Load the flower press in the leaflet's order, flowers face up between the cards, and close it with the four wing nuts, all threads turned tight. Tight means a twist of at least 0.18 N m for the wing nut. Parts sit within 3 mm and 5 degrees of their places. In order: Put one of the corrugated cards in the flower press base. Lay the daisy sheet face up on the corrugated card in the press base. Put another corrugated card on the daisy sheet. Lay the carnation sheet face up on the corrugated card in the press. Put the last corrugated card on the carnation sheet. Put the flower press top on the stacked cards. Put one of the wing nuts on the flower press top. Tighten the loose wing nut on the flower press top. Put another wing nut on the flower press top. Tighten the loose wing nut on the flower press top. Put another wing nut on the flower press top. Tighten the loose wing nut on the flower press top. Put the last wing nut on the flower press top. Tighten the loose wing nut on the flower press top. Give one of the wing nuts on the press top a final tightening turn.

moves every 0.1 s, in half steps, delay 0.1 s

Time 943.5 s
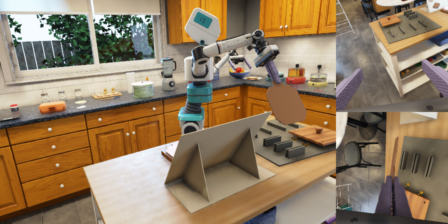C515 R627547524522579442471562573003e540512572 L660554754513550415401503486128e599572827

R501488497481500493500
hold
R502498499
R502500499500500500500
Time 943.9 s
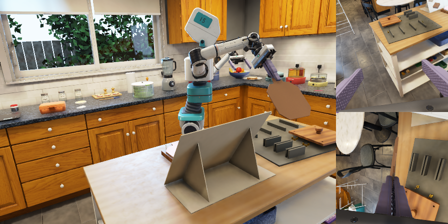C515 R628545523524573436474568568003e538514571 L660554754513550415401503486128e599572827

R500500500
hold
B499500499
B493500492
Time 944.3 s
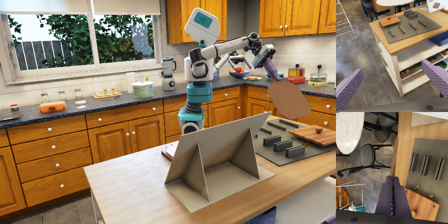C515 R627545523524573436474568568003e538514571 L660554754513550415401503486128e599572827

B484500478
R494498499499500498500 B472501463
L496496498 B462502450
R493498500 L496498498 B455502440
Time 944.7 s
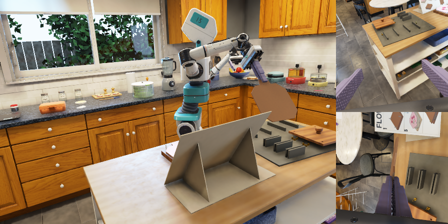C515 R597546518518573434481569570003e513514575 L653554744504550414400503497128e600572824

B451503433
B449503431
R498500501500502500500 B449503432
B453503437
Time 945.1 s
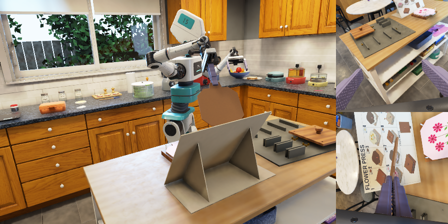C515 R536545518504573431496569573003e465515591 L637554727486550415402503518128e602572816

B460503446
R504500502 B469502458
R506500501 B480501472
R506500499 B491500487
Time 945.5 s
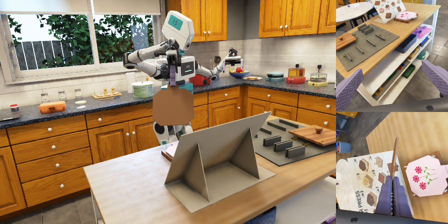C515 R496545525495572431507569572003e437515607 L625554718475550417405503531128e603572811

R508502497501500502500 L506502501
hold
hold
hold
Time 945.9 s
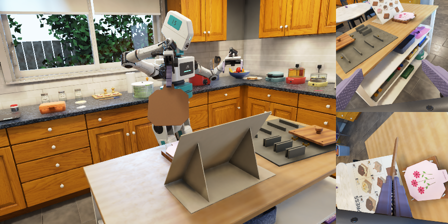C515 R497545525494573432506569573003e437514607 L626554718475550417405503531128e603572811

hold
hold
L500500500
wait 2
R501516497497494499500
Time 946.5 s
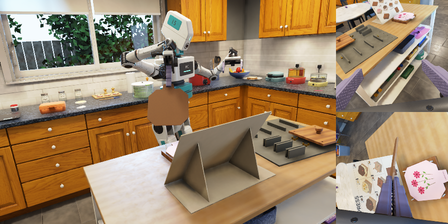C515 R496545525494573432506569572003e437514607 L626554718475550417405503531128e603572811

R503534493492488498500
R507548493489484497500e468548506
R511552495487482498500e466502526
R510552496487480498500e467474537
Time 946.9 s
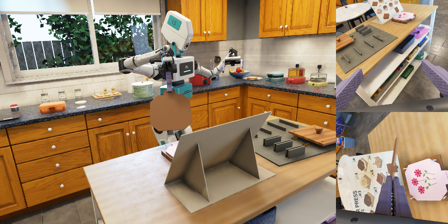C515 R498555524503567426499574567003e430521609 L626554718475550417405503531128e603572811

R508560497486478497500e472456543
R512584500481470495500e472462543
R516602507475462494500
R517598516478462495500
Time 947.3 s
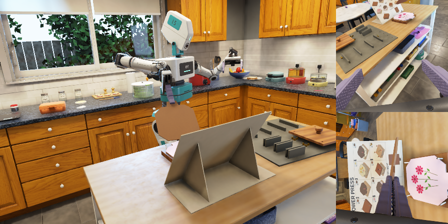C515 R500572524522554419488584553003e424516617 L626554718475550417405503531128e603572811

R516590523481466495500
R516576523483472496500
R513558518487478498500
R506536513493486500500
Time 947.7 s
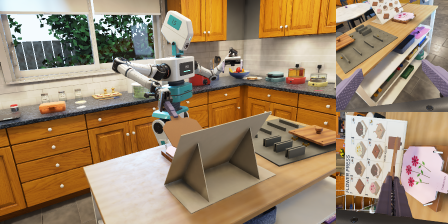C515 R504588528541543420481590539003e420524618 L626554718474550417405503531128e603572811

R501516506
hold
R500500500
hold
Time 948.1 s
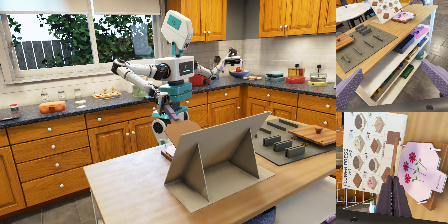C515 R504590529543542421480591537003e420525618 L626554718475550417405503531128e603572811

R500504500500500500507
R500512500
R502522499
R502534499498500501500
R503542501
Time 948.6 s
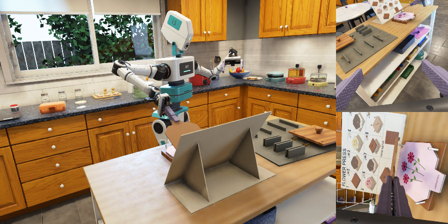C515 R504593529544543421480590538003e420527618 L626554718475550417405503531128e603572811

R501544502
R499546506
R494550509
R491552512
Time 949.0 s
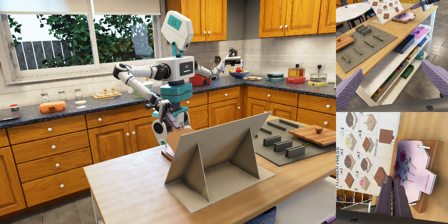C515 R504604530544541420480591536004e422533614 L626554718475550417405503531128e603572811

R493552511504500502507
R495548508504500502500
R496542505504500502507
R498534504
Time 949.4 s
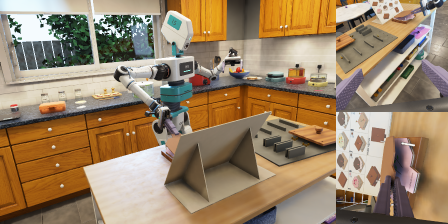C515 R503612532544540420481592535007e424535612 L626554718475550417405503531128e603572811

R497522502504500502507
R498514501504500502510
R498508501501500502506
R499500498501500502500
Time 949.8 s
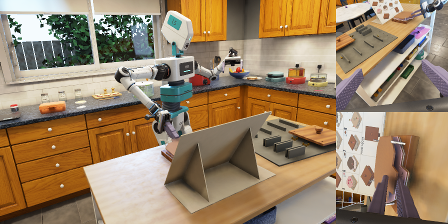C515 R503617532544542420480591537018e426537610 L626554718475550417405503531128e603572811

hold
hold
R500500500
hold
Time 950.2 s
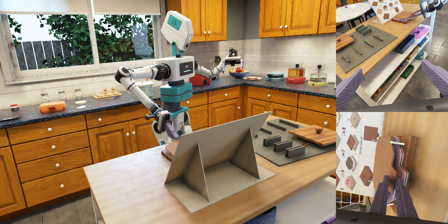C515 R503618532543542421479591537014e425536610 L626554718475550417405503531128e603572811

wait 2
R497500507
R492498514
R482494528
R477486543e475482527
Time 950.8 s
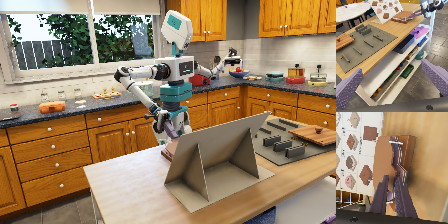C515 R501617536543543421479590537014e424535612 L626554718475550417405503531128e603572811

R473466552498500501500e462474545
R474446554499500506540e462456552
R489426540501500513540
R508410521500500523540
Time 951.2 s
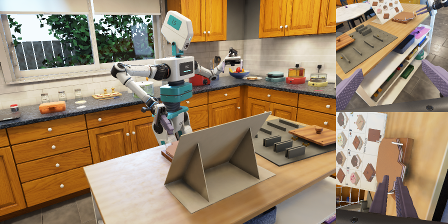C515 R496608546542544420476590537015e418529619 L626554718475550417405503531128e603572811

R524414504501498532535
R533424496503498538500
R537434491501498544500e537470472
R542446488499498555500e537526446
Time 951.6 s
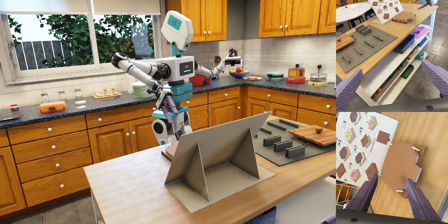C515 R501590546529554421454580538060e421515622 L626554718475550417405503531128e603572811

R545464489500496561500e545578420
R540488492504496559500e558606412
R531502490502498553500e570634419
R524518490500500549500e588662434
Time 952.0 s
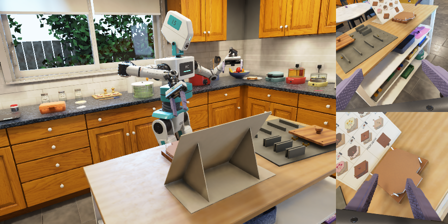C515 R511584544503564423421548537060e435536603 L626554718475550417405503531128e603572811

R526540489500500554500e606658451
R533560489500498557500e619630468
R533578489497498552500
R528586492497498542500
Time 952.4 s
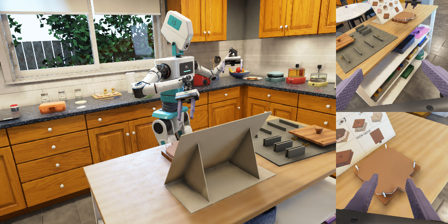C515 R517597542478562425408513537060e457564595 L626554718475550417405503531128e603572811

R517568494496498528500
R510542496498498515500
R505520497
hold
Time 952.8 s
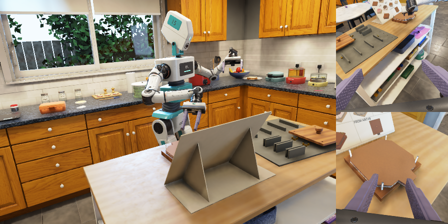C515 R520608541470558424407499536060e465571596 L626554718475550417405503531128e603572811

hold
hold
B503500503
B511500509
B522500518
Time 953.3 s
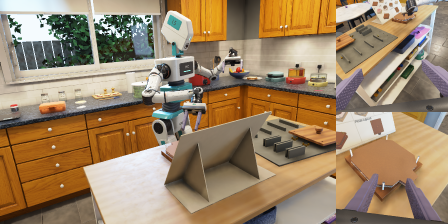C515 R521608541471558424407500536060e466571595 L626554718475550417405503531128e603572811

B533501528
R504502500 L504502500 B542502536
B550502543
R503500501498500501500 B556502548
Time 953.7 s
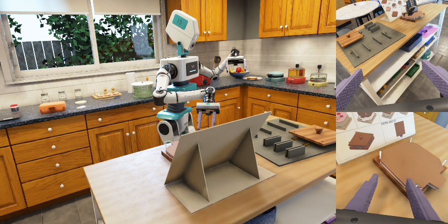C515 R552608535478558421404500526060e497571582 L639554722483550415402503521128e608572812

B561503552
B564503555
B566503557
B565503556
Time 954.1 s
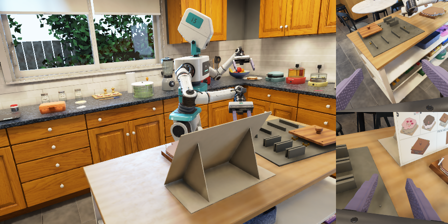C515 R606608531491557418401500510060e545571568 L661554730497550414400503505128e616572814

L498500501 B563504554
B559503551
B553502546
B546502539
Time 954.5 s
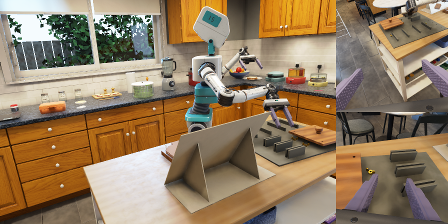C515 R659608536504557418400499494060e591571563 L682554741511550414401503489128e623572817

B537502532
B527501524
R497498499 B517500515
R495498496 L498498497
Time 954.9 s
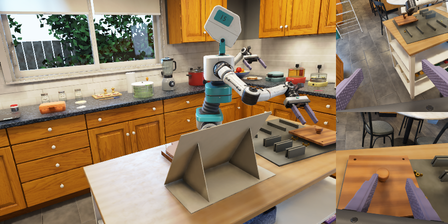C515 R688608543512557419401499485060e614571563 L692554749519550416402503480128e626572819

hold
hold
hold
hold
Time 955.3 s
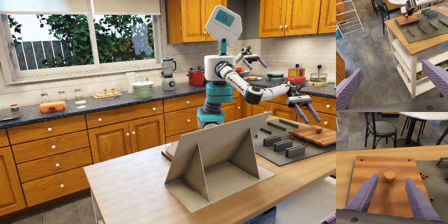C515 R688608543513557419401500485060e613571563 L692554749519550416402503480128e626572819

hold
R498500501
hold
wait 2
R502504496
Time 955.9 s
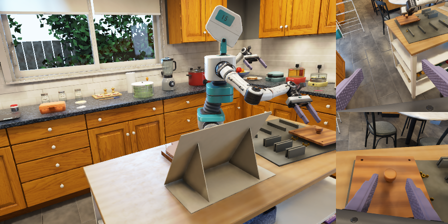C515 R689608543512557419401500485060e613571563 L692554749519550416402503480128e626572819

R505508490
R508516479
R511524468
R511528460
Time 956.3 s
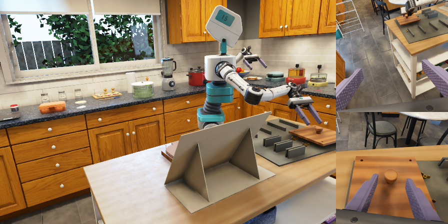C515 R690610540512557419401500485060e613571563 L692554749519550416402503480128e626572819

R509526461
R505518471
R502510485
R501504494
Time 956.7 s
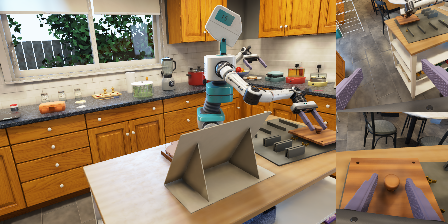C515 R692615532512557419401500485060e612571563 L692554749519550416402503480128e626572819

hold
hold
R500500500500500500460
R500500500500500500460
R500500500500500500460
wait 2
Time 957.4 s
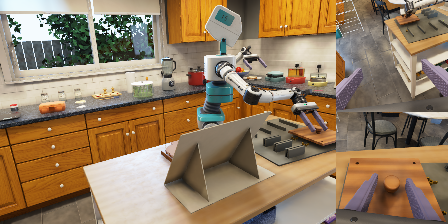C515 R692616532512557419401500485052e612571563 L692554749519550416402503480128e626572819

R500500500500500500460
hold
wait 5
R500490500
R499476503
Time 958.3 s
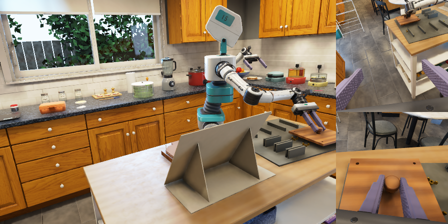C515 R692616532512557419401499485033e612571563 L692554749519550416402503480128e626572819

R494454506
R486444516
R468450536
R452466556
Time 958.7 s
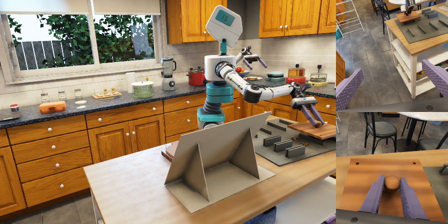C515 R688605536513558419401500484033e611568561 L692554749519550416402503480128e626572819

R454484552
R465492538
R471498532
R473496533e500478493
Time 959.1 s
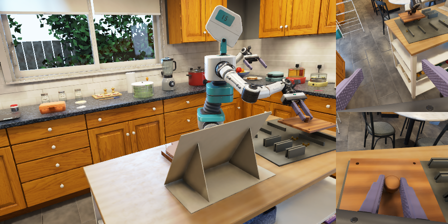C515 R681603545513557419401500484033e608567560 L692554749519550416402503480128e626572819

R476496534500500500500e509444485
R473494533e514430484
R470496531e514432489
R470496531e517434494
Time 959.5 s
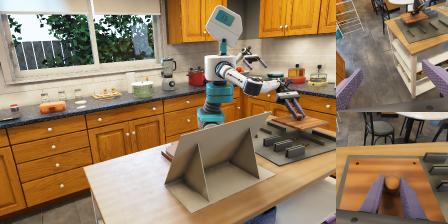C515 R675603552513557419401500484033e610558558 L692554749519550416402503480128e626572819

R471498532e521442499
R471496532e523446502
R468496536e528446506 Le498500501
R460494549e537436515
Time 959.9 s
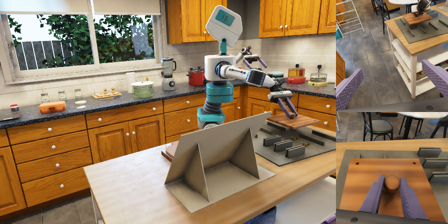C515 R668602559513557419401500484033e614545557 L692554749519550416402503480128e626572819

R450494559e554430526
R454492552e549442526
R466494535e535462523
R482498520e523478514
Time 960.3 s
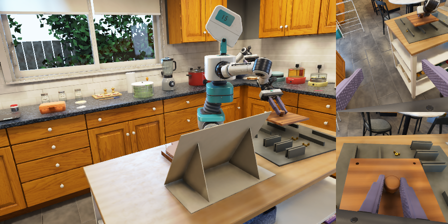C515 R658601571513557419401500484033e624530562 L692554749519550416402503480128e626572819

R495498508
R499498503
hold
hold
hold
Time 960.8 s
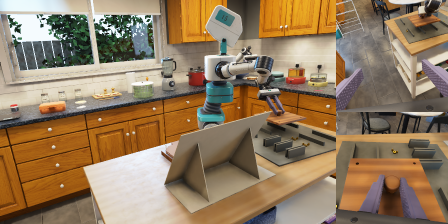C515 R657601572513558419401500484033e626529563 L692554749519550416402503480128e626572819

B498500499
B491500494
B478500486
B465501477
R493496500 B454501469
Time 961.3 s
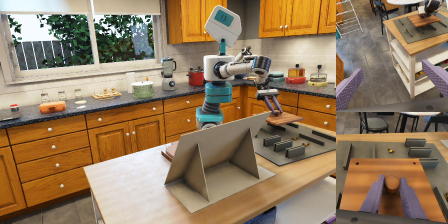C515 R648602571510558419401499488033e612529563 L688555747516550415402502483128e623572818

L497498499 B445502464
B440502461
B439502460
B441502460
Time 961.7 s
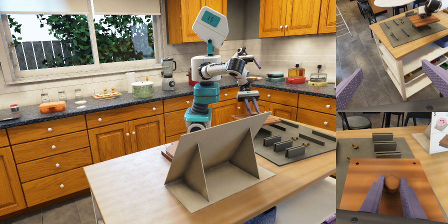C515 R609601568501558418400500498033e571529564 L669554738507550414400503494128e612571817

B446502463
B453502469
B463501476
B476501484
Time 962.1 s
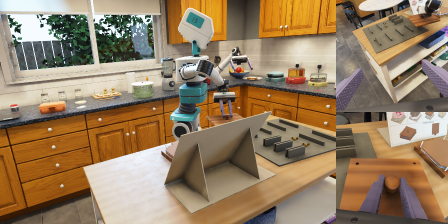C515 R572601570493558419400500509033e537529569 L650554733498550414400503504128e603572816

R504500500 L503502501 B490500492
hold
hold
hold
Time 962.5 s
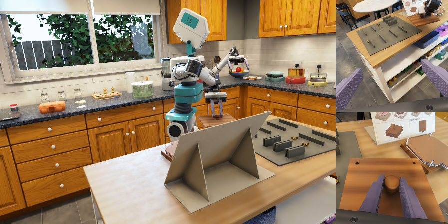C515 R566602570491558419401500511033e534529570 L647554732496550414400503506128e602572816

hold
hold
L501500502
hold
hold
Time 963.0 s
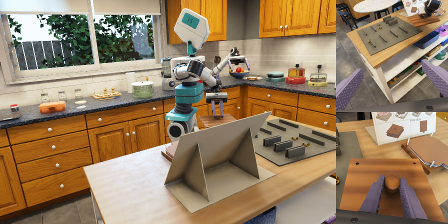C515 R566601570491558419401500511033e534529570 L647554732496550414400503506128e602572816

hold
R499488487500498500500
R495474470500496500500
R491456444500494500500
R487444421497492499500e363534491
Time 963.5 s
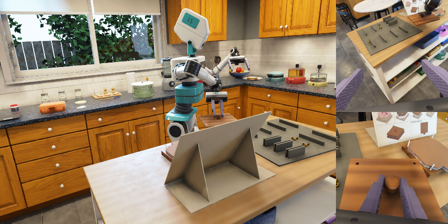C515 R565598565492558419400499509033e521529569 L647554732496550414400503506128e602572816

R482444406499490498500e340574503
R474452396497488499500
R462460389497486499500e356584545
R453470390497484499500e373574560
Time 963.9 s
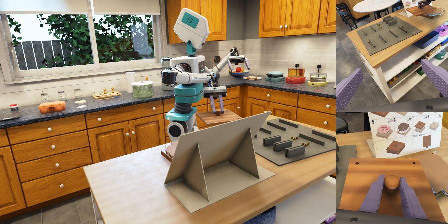C515 R561587544500559419400500500033e487546574 L647554732496550414400503506128e602572816

R439484394496484500500
R430496402496484500500
R421510415497484499500e413546584
R416524425497484499500e424540587
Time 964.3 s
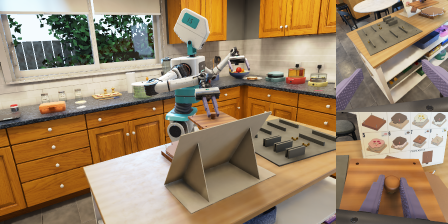C515 R547586522510558419401500488033e464559591 L647554732496550414400503506128e602572816

R412538437497484499500e435528585
R408550451498486501500e443518582
R413560467498488501500e457508571
R424564476500490500500e466498556
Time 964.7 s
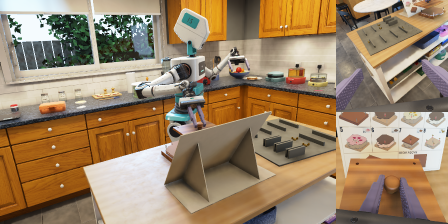C515 R529594510519558420403500477033e454563605 L647554732496550414400503506128e602572816

R446552484500492500500e478484533
R467532492e485474514
R486514497498498501500e494478501
Re499492498
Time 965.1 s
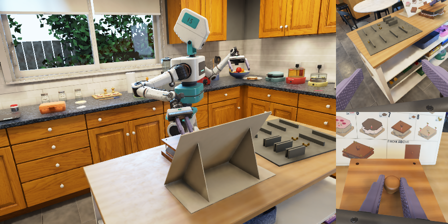C515 R517606506523558422404500471033e449560613 L647554732496550414400503506128e602572816

hold
hold
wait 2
R499496503
hold
